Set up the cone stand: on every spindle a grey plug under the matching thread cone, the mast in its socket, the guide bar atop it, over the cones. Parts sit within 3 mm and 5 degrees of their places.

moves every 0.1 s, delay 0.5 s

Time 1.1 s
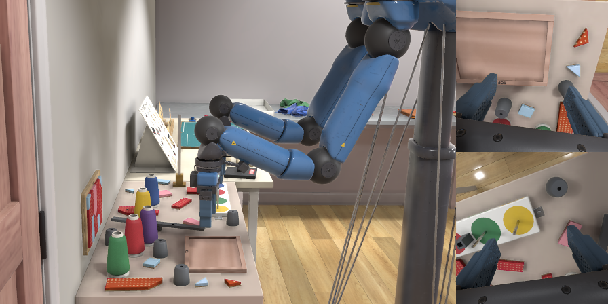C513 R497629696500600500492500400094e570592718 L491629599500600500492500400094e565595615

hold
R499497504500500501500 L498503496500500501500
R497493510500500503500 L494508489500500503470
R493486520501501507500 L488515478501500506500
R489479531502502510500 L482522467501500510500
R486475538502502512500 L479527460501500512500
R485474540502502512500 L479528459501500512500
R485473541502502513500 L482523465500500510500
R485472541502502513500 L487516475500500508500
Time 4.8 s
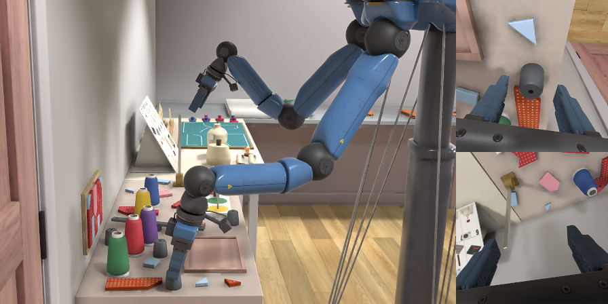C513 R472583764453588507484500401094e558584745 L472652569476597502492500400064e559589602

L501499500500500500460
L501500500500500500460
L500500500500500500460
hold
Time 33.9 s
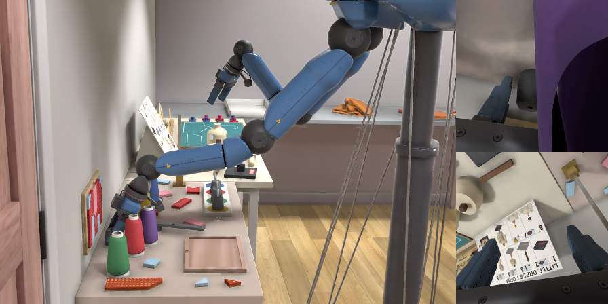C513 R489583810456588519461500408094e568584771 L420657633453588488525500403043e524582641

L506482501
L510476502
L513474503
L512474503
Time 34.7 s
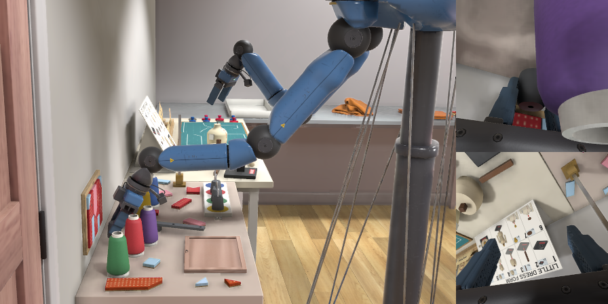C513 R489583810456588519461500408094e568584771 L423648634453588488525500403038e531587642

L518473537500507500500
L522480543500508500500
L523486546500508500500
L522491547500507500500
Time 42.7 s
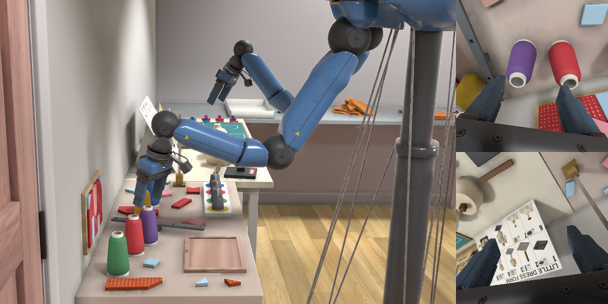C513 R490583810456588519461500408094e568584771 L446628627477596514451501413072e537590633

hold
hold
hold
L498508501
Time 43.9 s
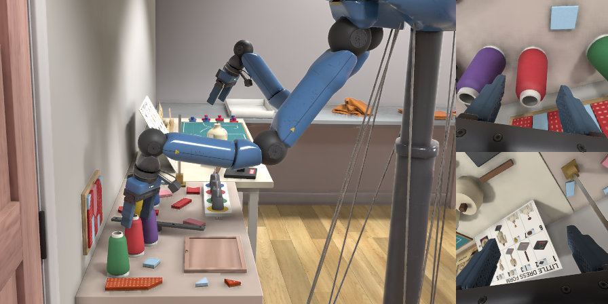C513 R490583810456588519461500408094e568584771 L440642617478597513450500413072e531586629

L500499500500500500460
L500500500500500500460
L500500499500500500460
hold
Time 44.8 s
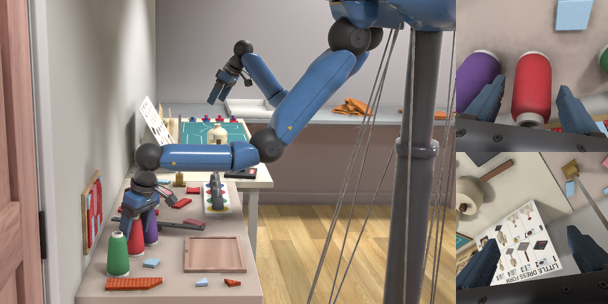C513 R489583810456588519461500408094e568584771 L439647617478597513450500413061e529585629

L500490500
L500479501
L500464502
L501452504
L502447508
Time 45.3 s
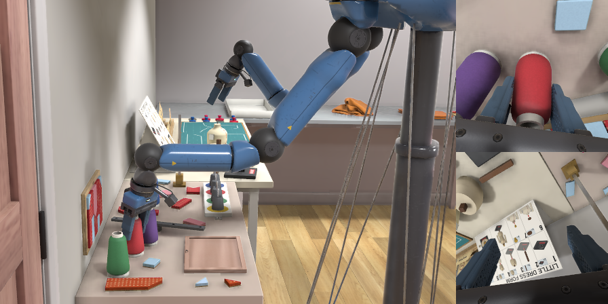C513 R489583810456588519461500408094e568584771 L439647617479597513450500413050e529585629

L502447513
L503450521
L504455529
L505465539
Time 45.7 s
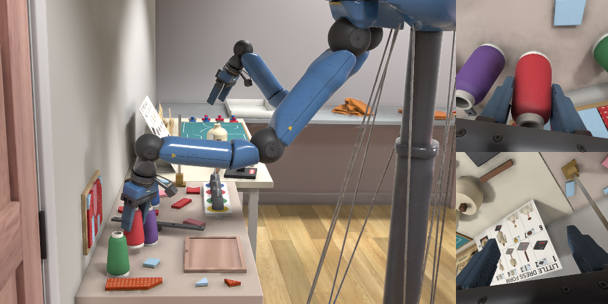C513 R489583810456588519461500408094e568584771 L439636618478597512451500413050e529585629

L506476548
L508488552
L509498553
L510504554
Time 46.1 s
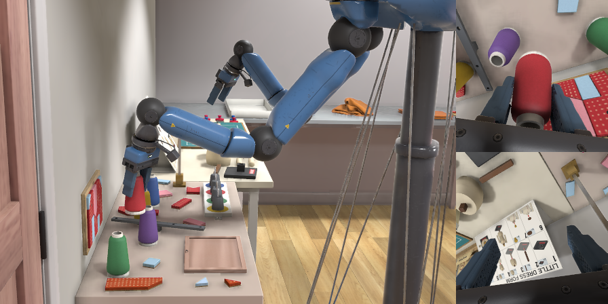C513 R489583810456588519461500408094e568584771 L440613625478597512451500413050e527583632

L512506553
L516506552
L518506551
L521505551
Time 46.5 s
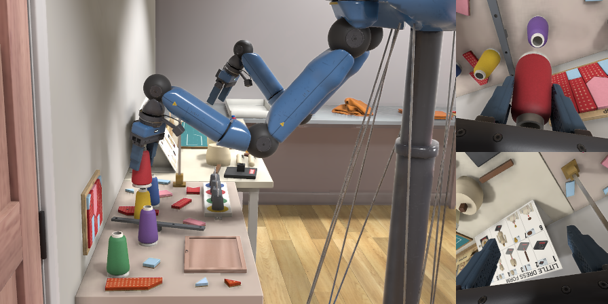C513 R489583810456588519461500408094e568584771 L443605646478597512451500413050e527584642

L524505549
L526505547
L528506546
L531506545
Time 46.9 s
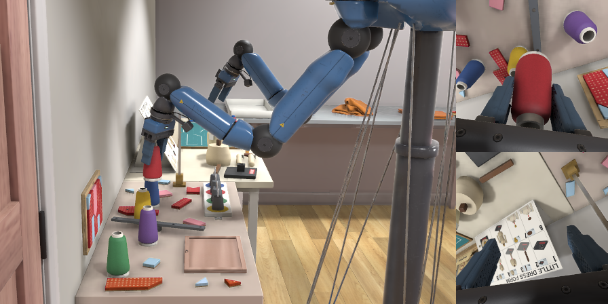C513 R489583810456588519461500408094e568584771 L448608669479597512451500413050e532587652

L532506544
L532507544
L531507544
L530508545
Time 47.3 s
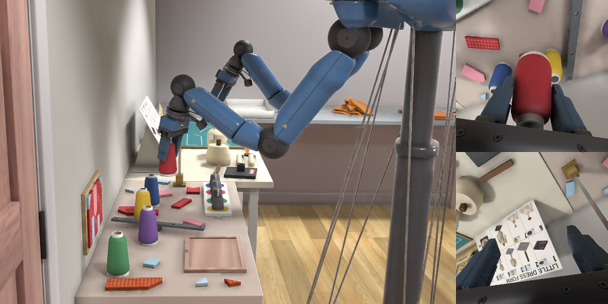C513 R489583810456588519461500408094e568584771 L458610691478597512451500413050e539590660

L529509546
L527509547
L526510547
L524510547
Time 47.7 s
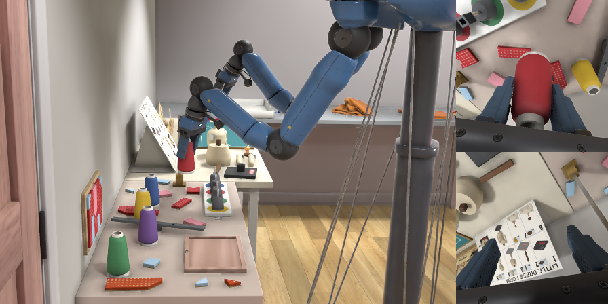C513 R490583810456588519461500408094e568584771 L472613711478597512451500413050e546592667

L522510544
L517508534
L511505523
L505502511
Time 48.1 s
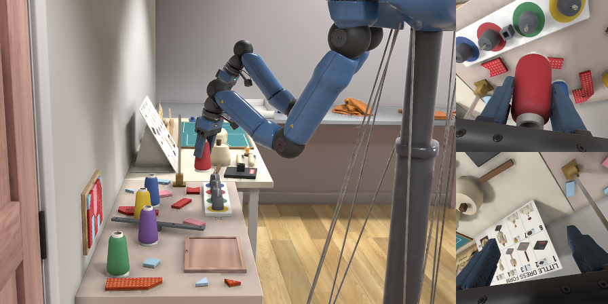C513 R490583810456588519461500408094e568584771 L482617729478597512451500413050e549591672

hold
L500499499500500500500
hold
L500500500
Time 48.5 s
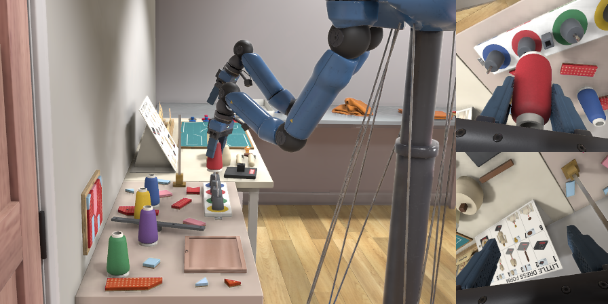C513 R490583810456588519461500408094e568584771 L491622748478597512451500413050e552588681

L500506501
L499513500
L500521499
L500528499
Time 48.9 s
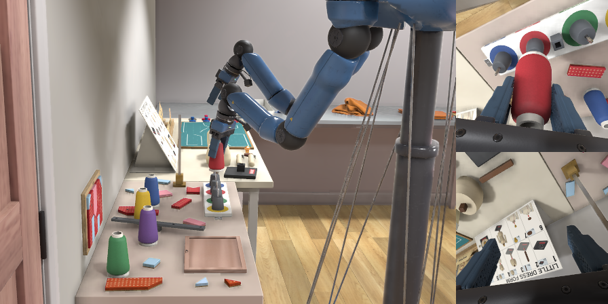C513 R489583810456588519461500408094e568584771 L492623751479597512451500413050e552588682

L500532500
L500531500
L501525500
L501518500500500500522
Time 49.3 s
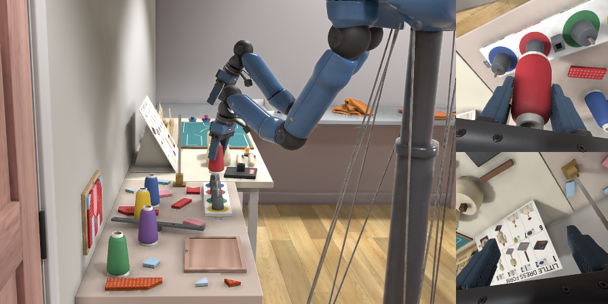C513 R490583810456588519461500408094e568584771 L492627751479597512451500413050e552588682

L501509500
hold
hold
hold
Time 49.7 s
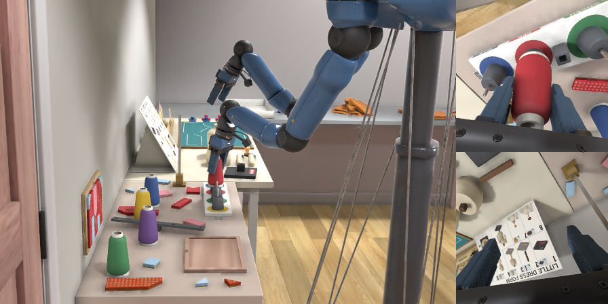C513 R489583810456588519461500408094e568584771 L492640751479597512451500413050e553589680

hold
L500498499
L500491499
L499481500
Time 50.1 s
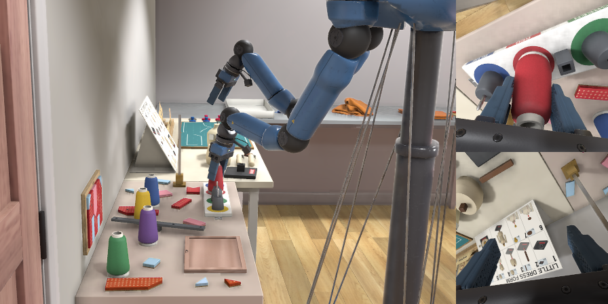C513 R490583810456588519461500408094e568584771 L492644751479597512451500413061e553589680

L497468500501500501500
L492459498501500502500
L478463494502500503500
L463475489502500503500
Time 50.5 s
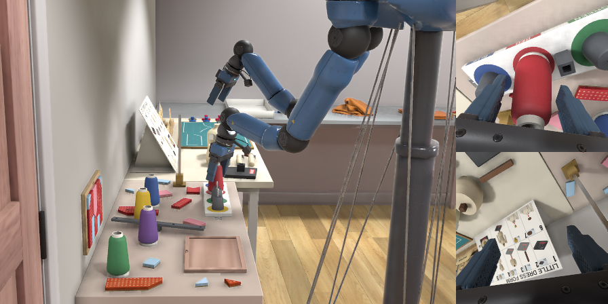C513 R489583810456588519461500408094e568584771 L492643751479597512451500413072e553590680

L454490484502500503500
L451500482502500504500
L454505476502500504500
L457505471502500504500
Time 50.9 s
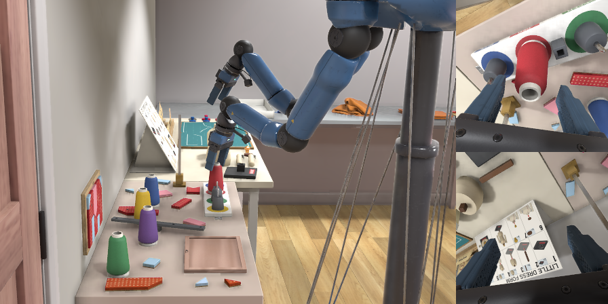C513 R490583810456588519461500408094e568584771 L489629750476596514450500413072e551588681

L461506467502500505500
L464506464503500505500
L467506462503500504500
L469505464502499504500
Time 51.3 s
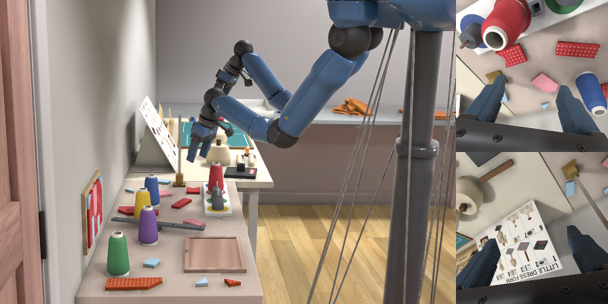C513 R489583810456588519461500408094e568584771 L470625743472594516450500413072e543585678

L477504472501499503500
L486502481501500502500
L494501491
L499500497
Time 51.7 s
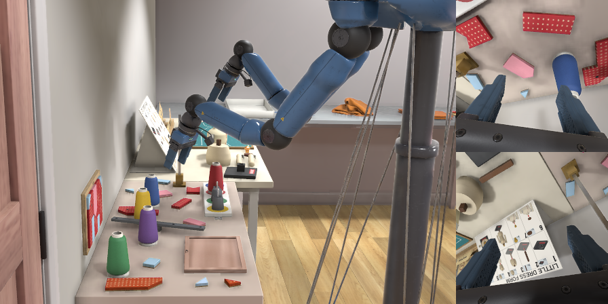C513 R490583810456588519461500408094e568584771 L453628727466592520450500413072e538586671

hold
hold
L497508502
L493517505
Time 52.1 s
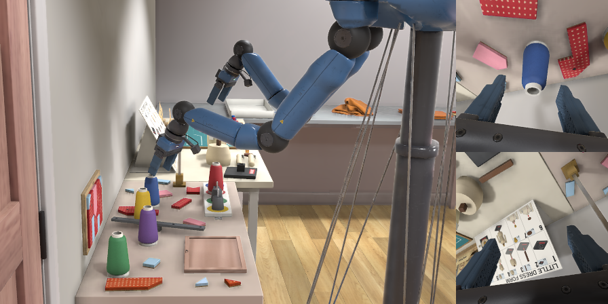C513 R489583810456588519461500408094e568584771 L444630716462590522451500413072e537587666

L488528508
L485535509
L488531507
L492521505
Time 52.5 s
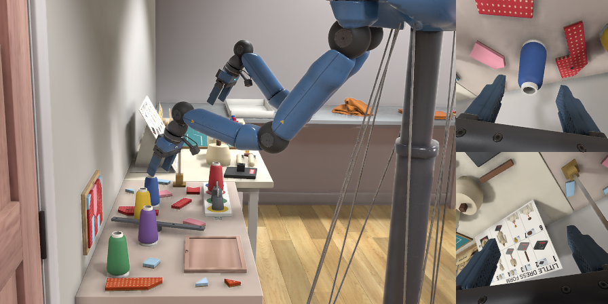C513 R490583810456588519461500408094e568584771 L444630716462590522451500413072e536587667

L496510503
hold
hold
L501499499500500500460
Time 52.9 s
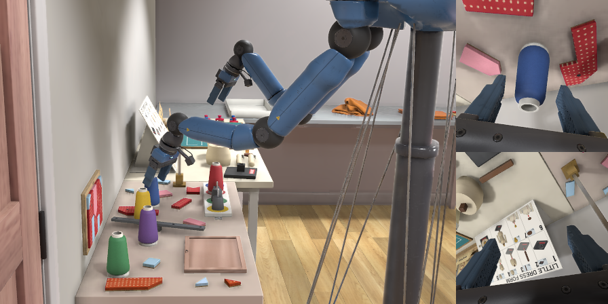C513 R490583810456588519461500408094e568584771 L439643719463590521451500413072e530581670

L500500499500500500460
L500500500500500500460
hold
L501499500500500500460
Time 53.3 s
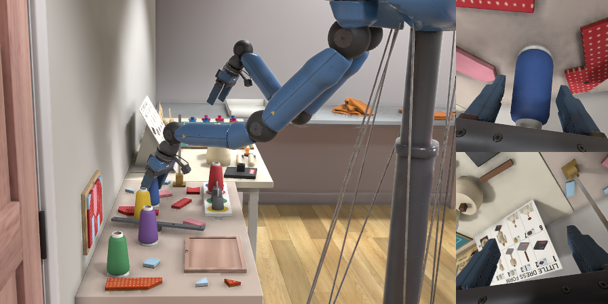C513 R489583810456588519461500408094e568584771 L437647720462590522451500413072e529580671

L500500499500500500490
L500498500500500500490
L500492500500500500490
L501484503500501500500
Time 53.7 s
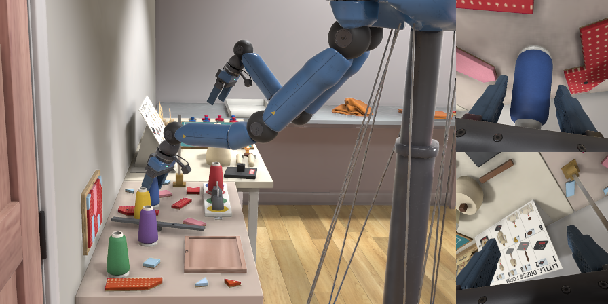C513 R489583810456588519461500408094e568584771 L437647720462590522451500413052e529580671

L508476513500504500500
L515471525500507500500
L521474535500509500500
L525479541500510500500
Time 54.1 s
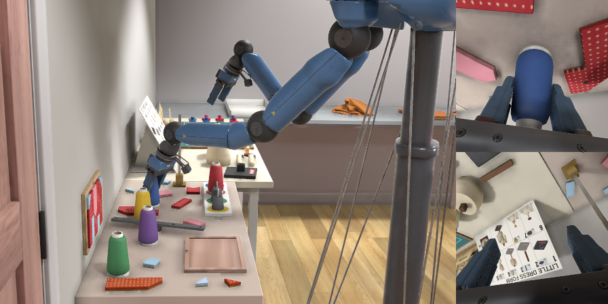C513 R490583810456588519461500408094e568584771 L437646720462590522450500413050e529580671

L527483542500510500500
L529485540500509500500
L532485538500509500500
L535485535500509500500
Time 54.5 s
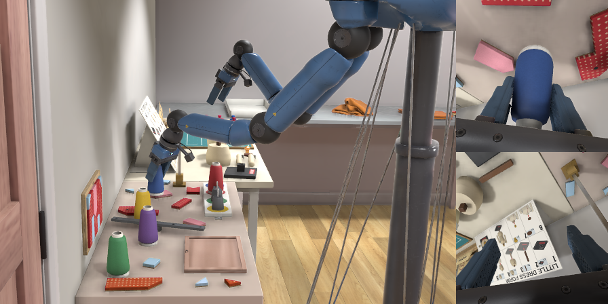C513 R489583810456588519461500408094e568584771 L441636728464590524444500417050e531581672

L539485531500510500500
L541486528500510500500
L542486525501509500500
L544488524500509499500
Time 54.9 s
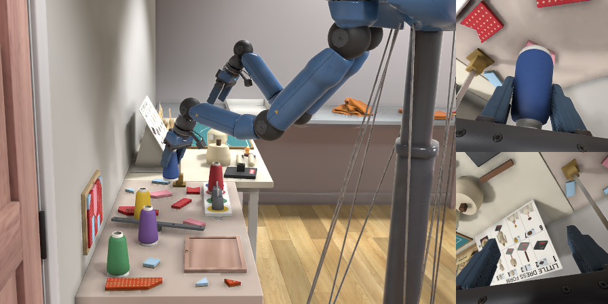C513 R489583810456588519461500408094e568584771 L455628748468590529432500427050e536580680

L544493523500509499500
L540498523500509500500
L529504518500507500500
L518506512500504500500
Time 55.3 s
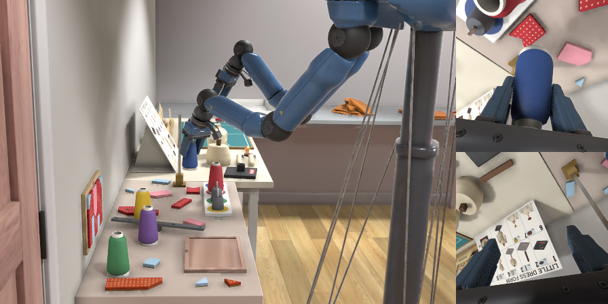C513 R490583810456588519461500408094e568584771 L472622761472590534422499438050e543583684

L508504506501502500500
L502501501
hold
hold
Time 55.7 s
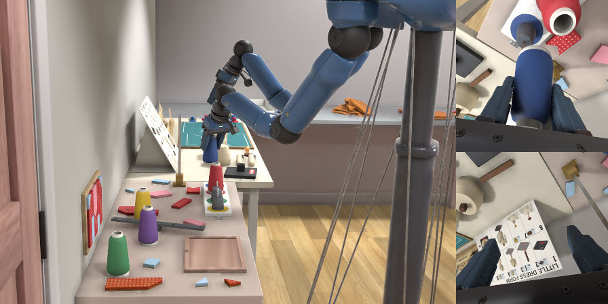C513 R490583810456588519461500408094e568584771 L489621771477590536415499448050e549584687

L500499500
hold
hold
L500499501
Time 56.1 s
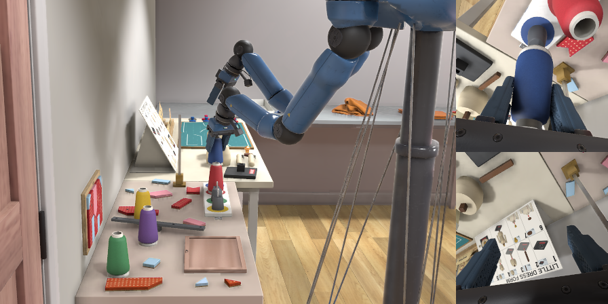C513 R489583810456588519461500408094e568584771 L491622772478590538414500449050e550585687

hold
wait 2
L501505499
L501513499
L500522500
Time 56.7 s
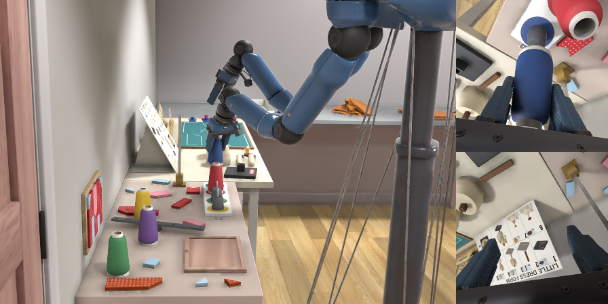C513 R489583810456588519461500408094e568584771 L491622773478590538414500449050e550584687

L500528500
L500532499
L500531499
L501525499500500500500
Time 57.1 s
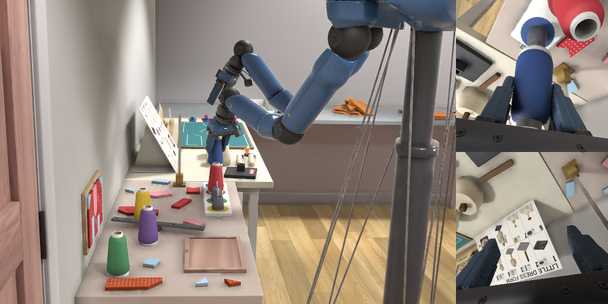C513 R490583810456588519461500408094e568584771 L491625773478590538414500449050e550585687

L501518500500500500522
L501509500
L500502500
hold
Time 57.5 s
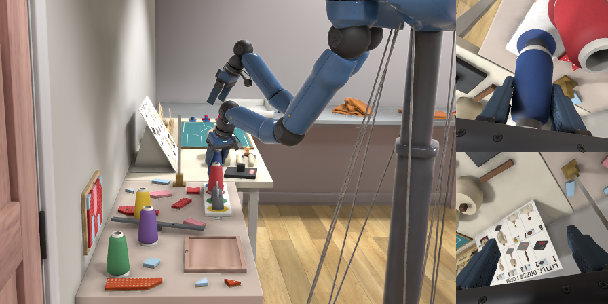C513 R489583810456588519461500408094e568584771 L491638773478590538414500449050e551585686

hold
hold
L500498500
L500491499
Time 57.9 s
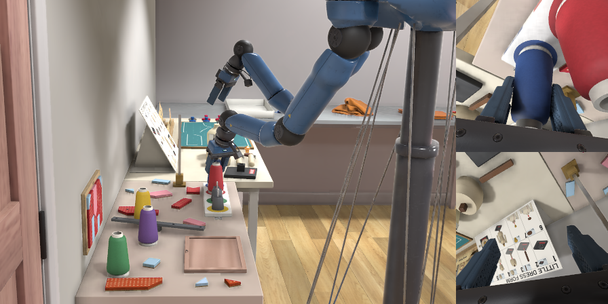C513 R490583810456588519461500408094e568584771 L491643773478590538414500449056e551585686

L500481499
L499469496
L498461490
L493465476500498500500
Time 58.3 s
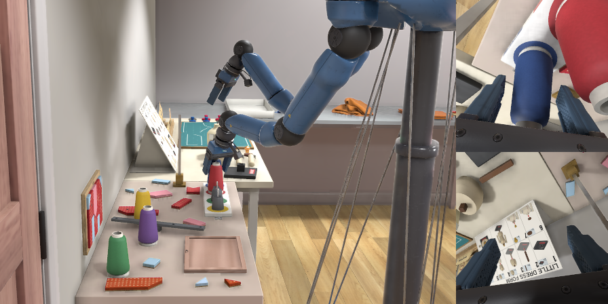C513 R489583810456588519461500408094e568584771 L491643773478590538414500449072e551585686

L488475462500496500500
L486487453499494499500
L484495450499492499500
L483500449500491500500
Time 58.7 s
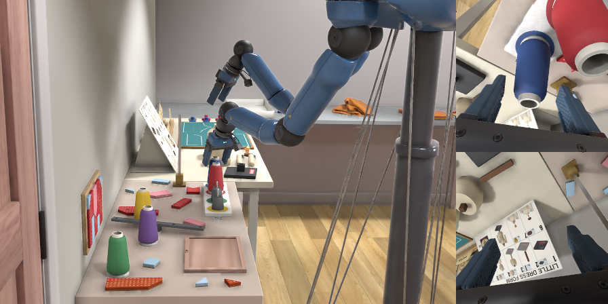C513 R490583810456588519461500408094e568584771 L490631771478590538414500449072e551586685

L483503450500491500500
L481504451500491500500
L479504452500491500500
L477504453499491500500
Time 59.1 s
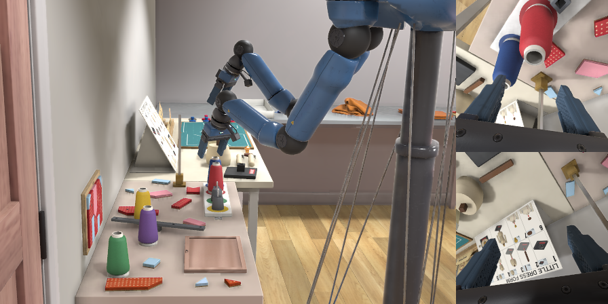C513 R490583810456588519461500408094e568584771 L485624752475590535419500442072e552592675

L475503454499490500500
L473503455500490501500
L473504455500491501500
L472504456499491500500
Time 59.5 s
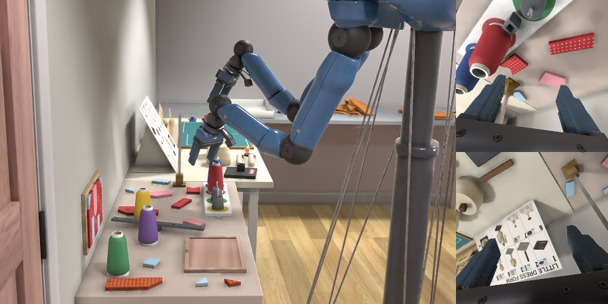C513 R490583810456588519461500408094e568584771 L477625730471590532427501431072e555596664

L471503456499491500500
L470502457500491500500
L470503457500491500500
L470503459500491500500
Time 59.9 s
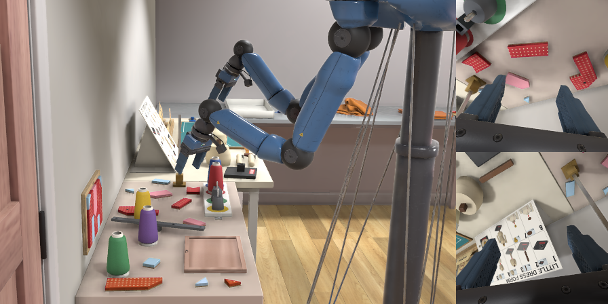C513 R489583810456588519461500408094e568584771 L466627710466590528438500422072e554597658

L472503462499491500500
L479502470499493501500
L486501481500496501500
L493500491500498500500
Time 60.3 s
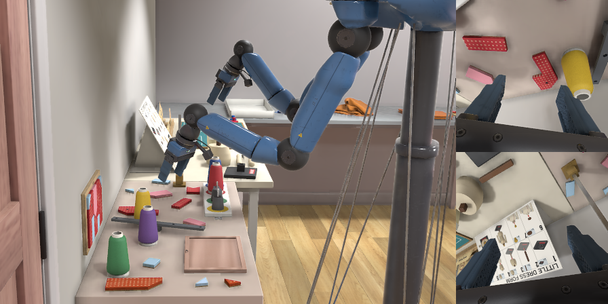C513 R490583810456588519461500408094e568584771 L453628690463590523449501414072e549596653

hold
hold
hold
L497508502
